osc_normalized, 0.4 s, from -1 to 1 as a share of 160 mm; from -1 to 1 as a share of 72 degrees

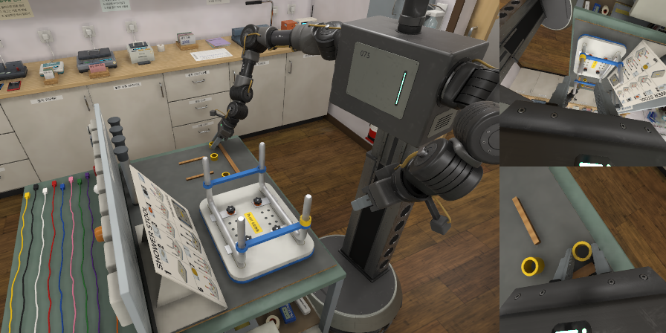R 388 -620 26, 50 -27 -82, -48 -88 0, 32. L 460 270 400, -9 -57 -82, 99 -16 0, 45. Base. Camera 937 552 876, -43 -67 -61, -84 54 -1

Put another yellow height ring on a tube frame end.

[0.010, 0.131, 0.294, 0.000, 0.004, -0.074, 0.98, 0.000, 0.000, 0.000, 0.000, 0.000, 0.000, 0.18, 0.000, 0.000, 0.000]
